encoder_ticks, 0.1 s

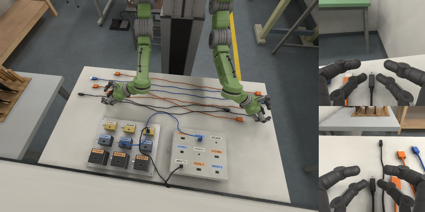R joints -7 -25 80 29 85 109 -28, 481 -365 876, 6 -86 -50, -100 -7 0, 35, tips 18 -26 131, 18 26 131, -18 17 146, -18 -16 146. L joints 9 -24 63 54 96 89 -38, 484 472 876, 14 85 -50, 99 -17 0, 36, tips 18 26 130, 18 -26 131, -18 -16 146, -18 16 146. Torso joints 704. Base. Camera 864 5 1580, -46 -9 -89, -14 99 -3
1967,1762,2959,2378,3019,3284,1729,35,18,-26,131,18,26,131,-18,17,146,-18,-16,146,2152,1773,2762,2659,3135,3065,1616,36,18,26,130,18,-26,131,-18,-16,146,-18,16,146,704,0,0,2048

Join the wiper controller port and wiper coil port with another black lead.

1970,1771,2934,2375,3025,3268,1750,36,18,-26,131,18,26,131,-18,17,146,-18,-17,146,2149,1783,2742,2649,3135,3054,1639,36,18,26,131,18,-26,131,-18,-17,147,-18,16,146,704,0,0,2048
